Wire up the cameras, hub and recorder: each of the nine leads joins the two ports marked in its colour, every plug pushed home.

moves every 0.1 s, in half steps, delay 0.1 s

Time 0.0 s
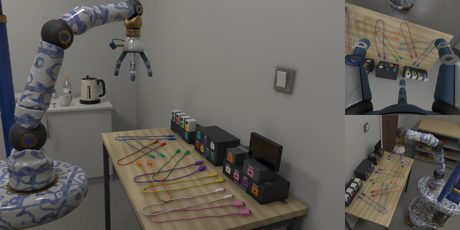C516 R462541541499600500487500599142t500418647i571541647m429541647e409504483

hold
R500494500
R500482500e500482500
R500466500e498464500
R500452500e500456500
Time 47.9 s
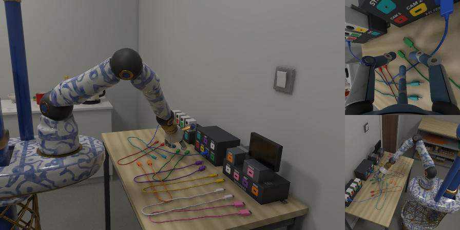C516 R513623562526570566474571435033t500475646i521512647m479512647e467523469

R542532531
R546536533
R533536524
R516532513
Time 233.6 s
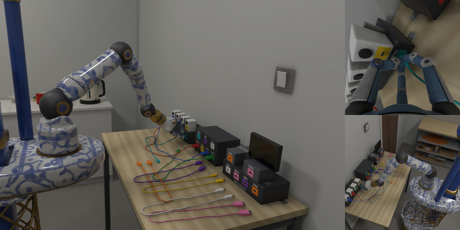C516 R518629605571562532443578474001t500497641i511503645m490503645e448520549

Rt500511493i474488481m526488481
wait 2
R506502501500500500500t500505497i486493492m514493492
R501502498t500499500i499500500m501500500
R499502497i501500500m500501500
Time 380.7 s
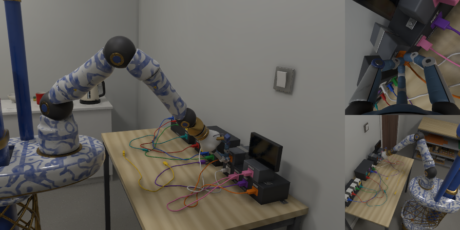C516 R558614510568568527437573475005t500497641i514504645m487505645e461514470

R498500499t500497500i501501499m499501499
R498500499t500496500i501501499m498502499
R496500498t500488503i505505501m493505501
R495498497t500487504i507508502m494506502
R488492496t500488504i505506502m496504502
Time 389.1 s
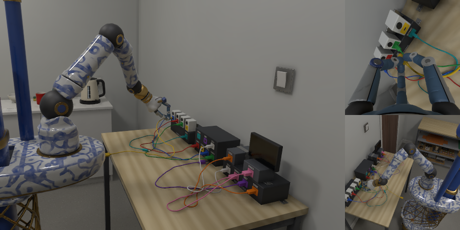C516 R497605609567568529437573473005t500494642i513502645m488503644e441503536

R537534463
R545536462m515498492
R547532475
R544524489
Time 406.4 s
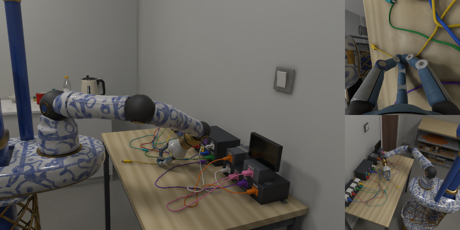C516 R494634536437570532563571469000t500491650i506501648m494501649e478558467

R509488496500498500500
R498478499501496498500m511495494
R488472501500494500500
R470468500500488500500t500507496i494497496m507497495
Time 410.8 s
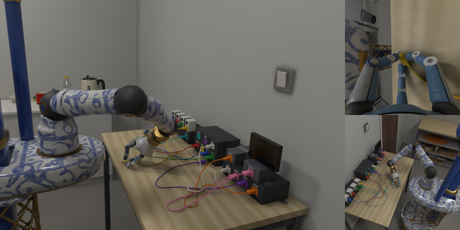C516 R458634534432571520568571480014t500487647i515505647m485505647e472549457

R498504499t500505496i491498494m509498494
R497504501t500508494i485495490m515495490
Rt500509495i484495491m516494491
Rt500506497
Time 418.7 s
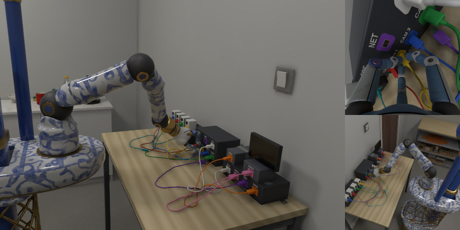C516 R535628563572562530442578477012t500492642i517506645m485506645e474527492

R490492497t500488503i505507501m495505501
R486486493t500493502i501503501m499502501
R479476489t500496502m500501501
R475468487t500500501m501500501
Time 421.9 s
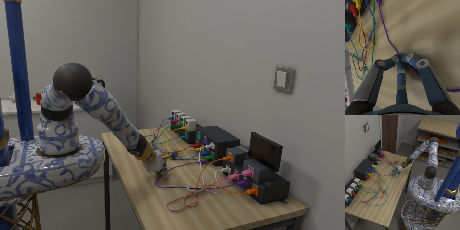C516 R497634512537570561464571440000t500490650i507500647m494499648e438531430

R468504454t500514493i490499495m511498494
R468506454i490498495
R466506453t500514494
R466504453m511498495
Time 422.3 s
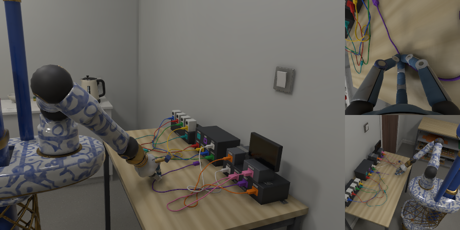C516 R490634502538570561464571440000t500490650i506499647m494499648e423533422

R468504454
R468504454e436514480
R468504454501500503500e435516482
R469506455e440512489
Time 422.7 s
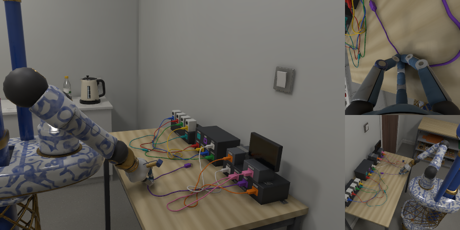C516 R484634493538570560464571440000t500490650i506500647m494499648e412535419

R474504459e447508493
R481498472e462500498
R490492486e481492501
R498482499e495482506
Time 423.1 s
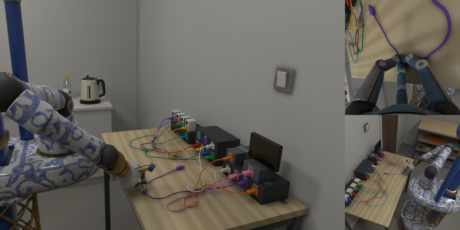C516 R478634485538570561463572440000t500491650i506501648m495500648e400537417

R508474511499504502500e506472510
R520470531500510500500t500507495i494498496m507497495
R531468548500512500500t500506496i495498497m505498496
R536466557498514499500t500498497i502502498m498502497
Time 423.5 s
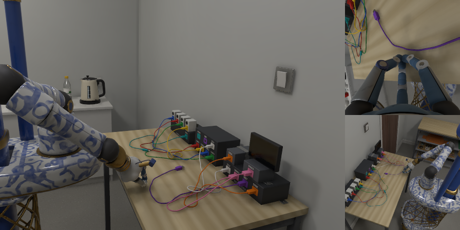C516 R481628489540570559460571442000t500492649i506503648m494503649e405529421

R537466558498516499500t500502498i499500499m501500498
R536468557500516500500t500497498i503502499m497503499
R536468557501516498500t500500499i501501500m499501500
R530474547501514498500t500494499i506504499m494504499
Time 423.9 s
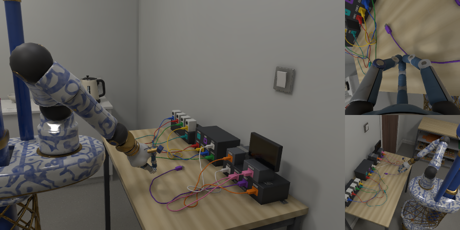C516 R488622500545571554454570446001t500491647i507504647m492504647e417519428

R519482533501510498500t500489500i510506500m490506500
R510490514t500485500i514508500m487508500
hold
R500500500
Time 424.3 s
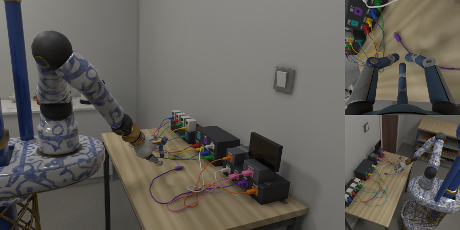C516 R493618508549570551451571450021t500481647i516509646m484509646e425513436

hold
R500498500t500499500
R500490500499500502500
R502480501
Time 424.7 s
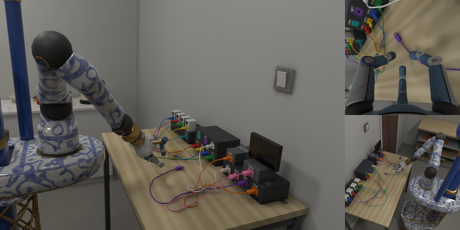C516 R493617508550570551451571450035t500475647i522513647m478513647e425513435

R502466501496500503500
R500458500496500503500
R499464502496500503500
R500474500
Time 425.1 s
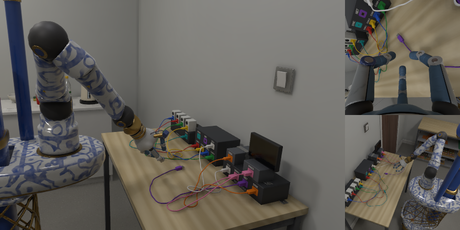C516 R493611508548572549450569448035t500474647i523513647m478513647e420506440

hold
R500496500
hold
hold
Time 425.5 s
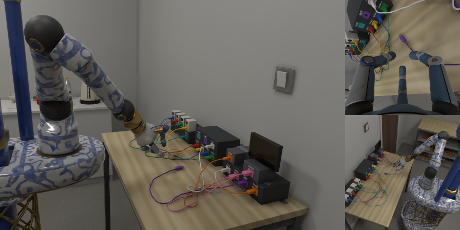C516 R493607508548573549449568447035t500474647i523513647m478513647e418503442

B499500500
B491500500
B479500500
R496498498500500500500 B473500500
B477500500
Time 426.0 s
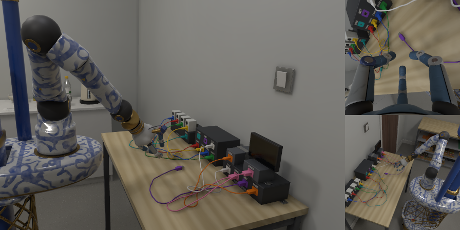C516 R489608506548573549449568447035t500474647i523513647m478513647e414503440

hold
hold
hold
hold
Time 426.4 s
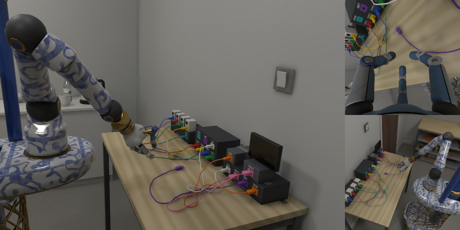C516 R484607504548573549449568447035t500474647i523513647m478513647e409503438

hold
hold
hold
R508502511500502500500
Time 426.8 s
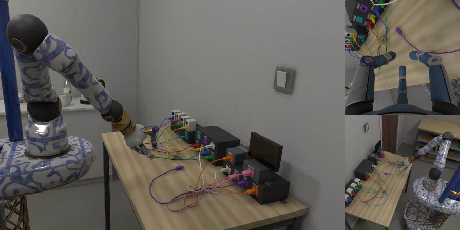C516 R484607504548573549449568447035t500474647i523513647m478513647e409503438

R518504525501506498500
R534510547501512498500
R546514563502516496500
R553514571502518496500
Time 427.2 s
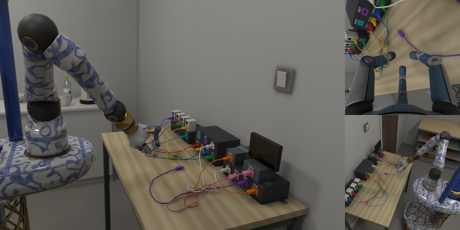C516 R488609510550573547447569450035t500474647i523513647m478513647e417502443

R549512566502518496500
R534508547500514496500
R519504528499508497500
hold
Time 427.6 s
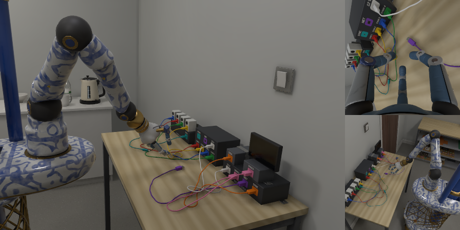C516 R498612523557571542443570458035t500474647i523513647m478513647e433502456

R501500503
hold
hold
R515512501
R530526502
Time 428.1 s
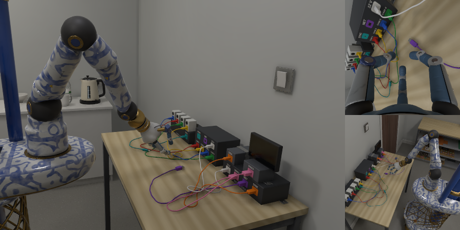C516 R499612524558571541442571459035t500474647i523513647m478513647e435502458

R547542504
R555552506
R549558505
R532558503e547556497
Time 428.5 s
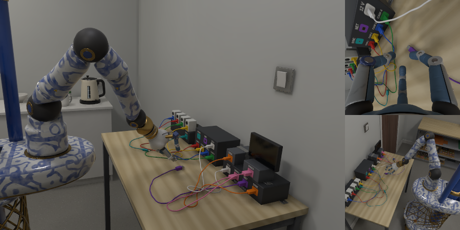C516 R508621526557571541442570459035t500474647i523513647m478513647e445511458

R513548500501500498500e534546495
R504538500
R500526500
R500514500
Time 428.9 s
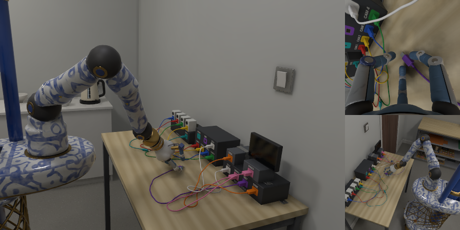C516 R512632526558570541443571459035t500474647i523513647m478513647e453522457

hold
Rm499503501
Ri500503501
Rm499504501
R500502500i500504501m499505501
R497504496500498500500m498505501
R496506495t500503500i497502501m502503501
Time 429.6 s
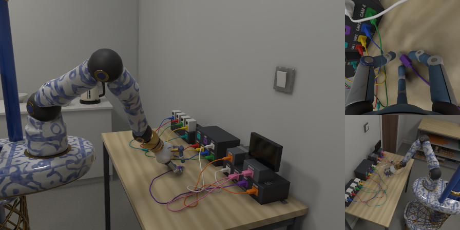C516 R512633526558570541443571459034t500474647i522511646m478510646e454523456

R496506495t500508500i493499501m507499501
R497506496499500502500t500512500i490497501m510498501
Rt500504499i494500499m506501499
R500504500t500510496i486496494m513496494
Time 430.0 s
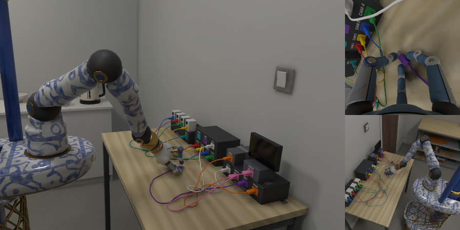C516 R512634525557570542443571458022t500481647i518507647m483506646e453524455

R500504500t500514493i480492489m519492490
Rt500515493i479491488m520491489
hold
Rm520493489
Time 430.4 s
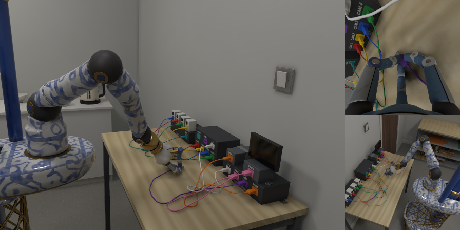C516 R512634525557571542443571458009t500490643i513504645m487503645e454524455

R500498500m520494489
R500490500t500508496
R500476500
R500464500
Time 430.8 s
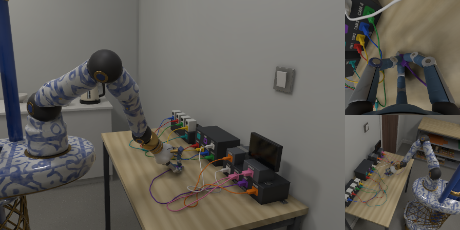C516 R512634525557571542443571458008t500491643i513504645m487504645e453523456

R500464500i480494489
R500470500
R500482500m521494489
Ri479494488
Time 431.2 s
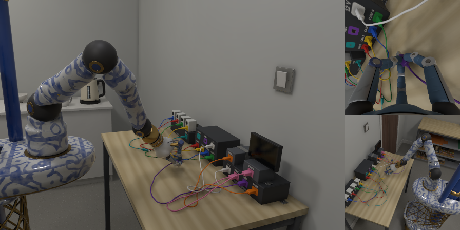C516 R512626525557571542443571458008t500491643i513504645m487504645e449517457

Rt500506497m521494488
hold
R501498503
R503490511501502498500i478494488
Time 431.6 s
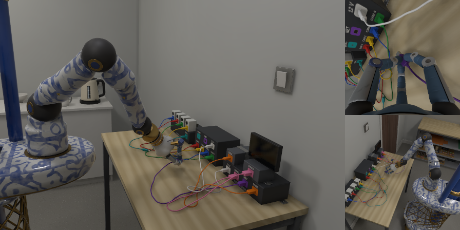C516 R512626525557571542443571458008t500492643i513504645m487504645e449516457

R509480523502506496500
R518468543503512495500m522494487
R527458566504518493500i478495487m522495487
R534454581505522491500
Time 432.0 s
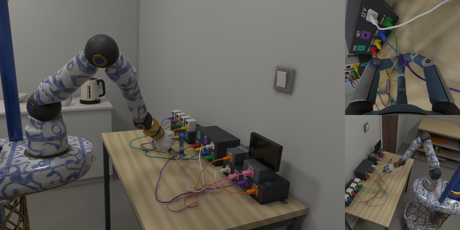C516 R515620532562568539442573463008t500492643i513504645m487504645e450514462

R538458587505522491500
R543472577504520493500
R545488562503514495500t500505498
R544502541
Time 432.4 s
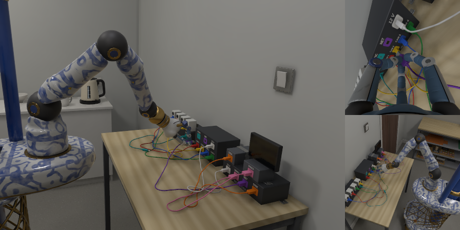C516 R523613549570564531441577475008t500492643i513504645m487504645e453510481

R538510522501502498500t500504498i477495487
R528508510m522495487e511514517
R517504507i477496487e507508513
R509500505
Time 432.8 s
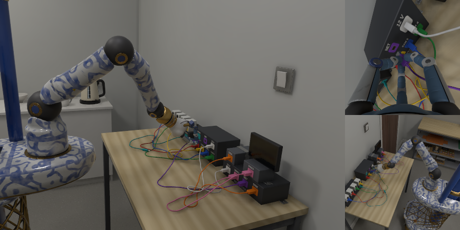C516 R531615554571563530441577476008t500492643i513504645m487504645e457514488

hold
Rm522496487
hold
Rt500503498m523496487
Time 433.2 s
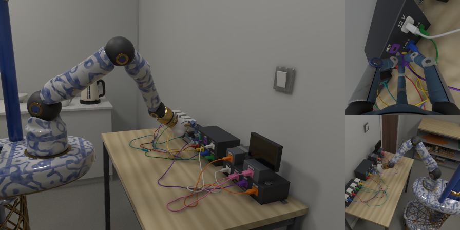C516 R531615555571563530441577476008t500492643i513505645m487505645e458515489

hold
Rt500503499
hold
R502500501
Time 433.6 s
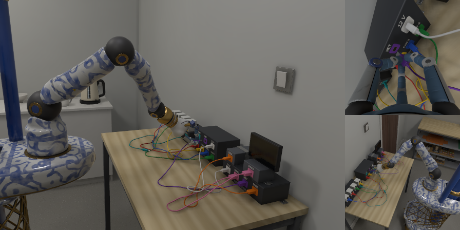C516 R532615555571563530441577476008t500492643i513505645m487505645e458515488

R505500503497500501500
R511500506496498503500t500502499
R512500506498498504500
R515502506498498504500
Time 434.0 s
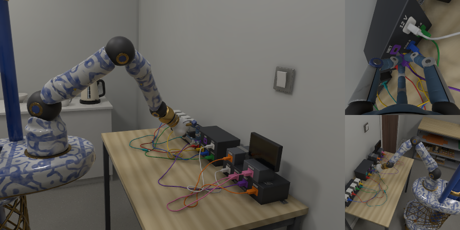C516 R533615555570565530441576474008t500492643i513505645m487505645e458515490

R513500505i477496487
R511498506499500502500
R509498505
R509500505
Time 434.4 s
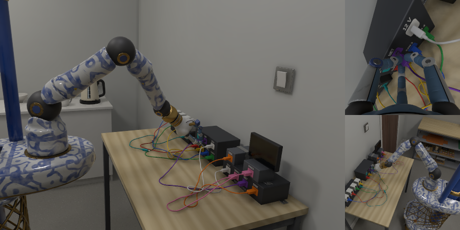C516 R536616557569566529439575473008t500492643i513505645m487505645e458515492

R510500503
R512500504t500501500
R509500505m524495487
Rm524495486
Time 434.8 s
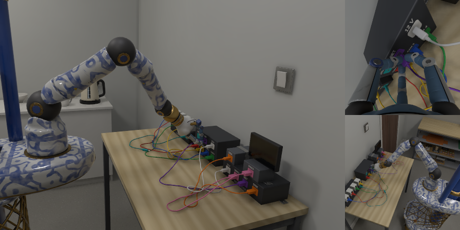C516 R537615557569566529439575473008t500492643i513506645m487506645e458515494

hold
Ri476495486
Rt500503498i471492481m529492481
R508500502t500508496i466488475m533489475
R510500503t500508495i466488473m534488473
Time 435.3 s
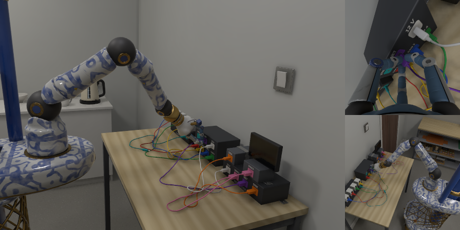C516 R537615557569566529439575473007t500493643i513506645m487506645e458515494

R513500505i466488474
R517502507t500507496i467489476m533490476
R519502507t500506497
R520502508t500513491i472485479m528485480
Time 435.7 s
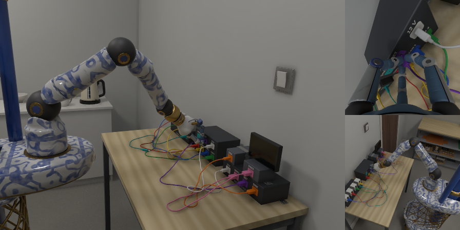C516 R538615558569567529439575473006t500494642i512506645m487506645e458515495

hold
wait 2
Rm528485479
Rt500508495i477488485m522488486
R505500503t500503498i492495496m508496496
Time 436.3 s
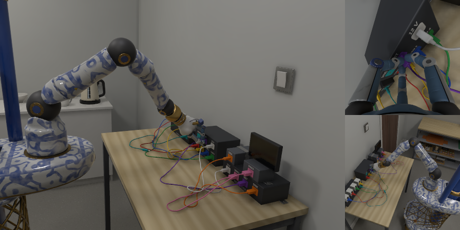C516 R539615558569567529439575473006t500496641i513506645m487506645e459516495

R497498501t500499500i500500501m500500501
R497498501500500500500t500498500i501501500m499501500
R497498501t500497501m499501500
Rt500497501i501501499m499501499
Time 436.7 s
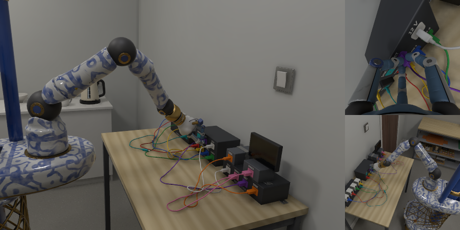C516 R539615558569567529439575473010t500494641i516507646m485507646e458515495

R496500498t500492502i504503500m495503500
R495500497t500488504i505504500m494504501
R495498497t500487504i505504500m495504501
R491494495t500490503i502502500
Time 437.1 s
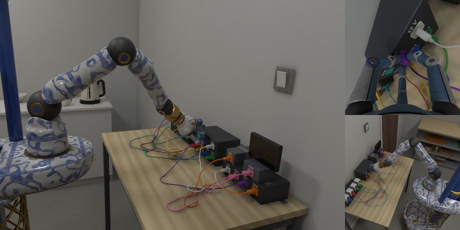C516 R538615558569566529439575473022t500485644i519510646m481510646e458515494

R483488493t500494502
R478474491
R474468489t500498501i500500501
R471478487
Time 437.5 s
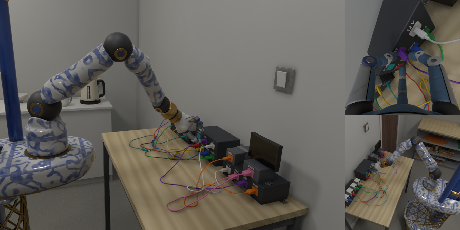C516 R534611556569566529439575473030t500478646i520511646m480512646e455512493

R464492488t500501500i499500500m502499500
R441500492500506500500t500503499i496498498m503498499
R413502502499514502500t500509497i489494495m510494496
R391504527499526502500t500501500i498499500m501499500
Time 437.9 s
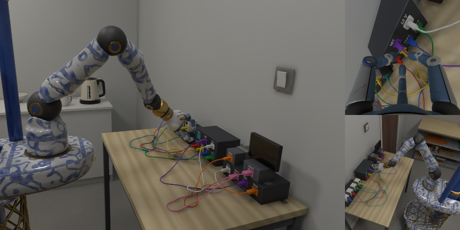C516 R523609554570566527438575475027t500479646i519511646m481510646e451506491

R381506551501536503500t500505498i493496497m507496497
R375506563500544504500t500496502i505503503m496503503
R372506568498546504500
R369506574498546504500
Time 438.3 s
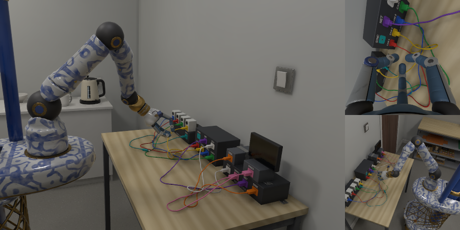C516 R497610564573568508432573493019t500482645i515508645m485508645e446503505

R372506573500546504500
R375506570500544504500t500499500
R387506565500540504500m499500500
R416506549501530503500
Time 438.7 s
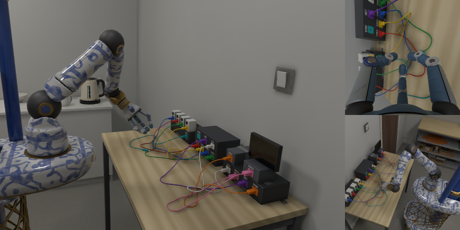C516 R467611579569570482432571518027t500479647i519511647m482511647e441511533

R447504529501520503500
R476502512499510502500
hold
R499500502
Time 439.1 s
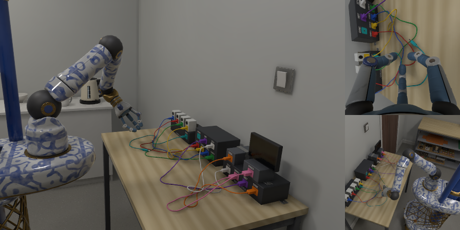C516 R460612583566571476433571524027t500478647i519511647m481511647e439514539

hold
R500502500t500502500i498499500m502499500
R500508496t500503499i495497498m505497498
R500518491t500502500i498499500m503499500
R501530485t500504500i496498500m504498500e512518502
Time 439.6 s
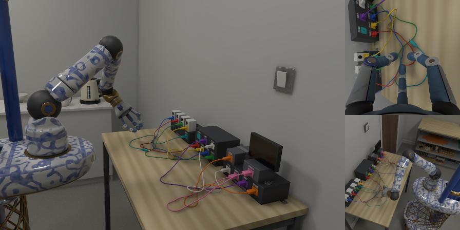C516 R460613583566571476433571524024t500480646i517510647m483510647e439515540

R499540479t500506501m503498501e516522504
R499542479t500504500i496498500m504497500
R499544479t500505500i496498500m505497500
R500544482t500505500i496498500m505497500
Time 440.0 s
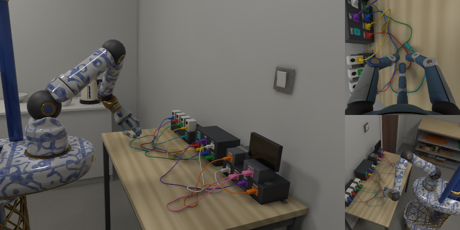C516 R460621579566571476433571524015t500485647i514508647m487508647e442519541

R499542488t500505500i496498500m505497500
R501536494t500505500i496497500m505497500
R501532498t500505500i496497500m505497500
R501526498t500505500i496497500m504498500
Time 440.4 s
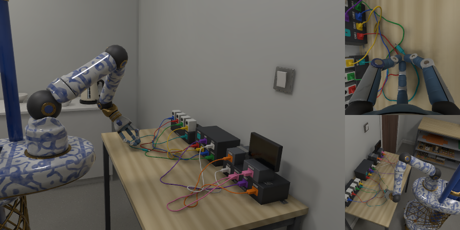C516 R460631576566571476433571524003t500491647i509505647m493504647e444525544

R500518500i495497500
R499510502t500504498i495497498m506496497
R496506500t500506497i494496496m508495495
R485504499t500507496i492496495m510494494
